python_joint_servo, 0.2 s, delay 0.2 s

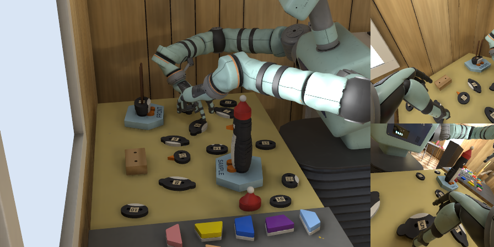R joints 86 58 -58 93 155 -104 -19, 486 -126 59, -28 -11 -95, -35 94 -1, 56, tips 12 -8 104, 13 85 105, 5 37 62. L joints 144 100 -111 123 119 -49 65, 521 200 222, -6 -50 -86, -99 12 0, 47, tips 13 1 105, 13 -80 106, 5 -37 62. Torso joints 101. Base. Camera 625 1424 805, -6 -89 -45, -100 8 -2
right.servo_j([1.506, 1.010, -1.019, 1.628, 2.711, -1.815, -0.327])
right.gripper.move(0.056)
right.move_thumb(0.012, -0.008, 0.104)
right.move_index(0.013, 0.085, 0.105)
right.move_middle(0.005, 0.037, 0.062)
left.servo_j([2.519, 1.751, -1.939, 2.146, 2.081, -0.853, 1.139])
left.gripper.move(0.047)
left.move_thumb(0.013, 0.001, 0.105)
left.move_index(0.013, -0.080, 0.106)
left.move_middle(0.005, -0.037, 0.062)
torso.move(0.101)
base.move(0.000, 0.000, 0.000)

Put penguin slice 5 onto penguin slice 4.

right.servo_j([1.404, 1.145, -0.987, 1.746, 2.568, -1.466, -0.067])
right.move_index(0.013, 0.086, 0.105)
left.servo_j([2.519, 1.751, -1.939, 2.146, 2.081, -0.854, 1.140])
left.move_thumb(0.013, 0.000, 0.105)
left.move_index(0.013, -0.079, 0.105)
left.move_middle(0.005, -0.036, 0.062)
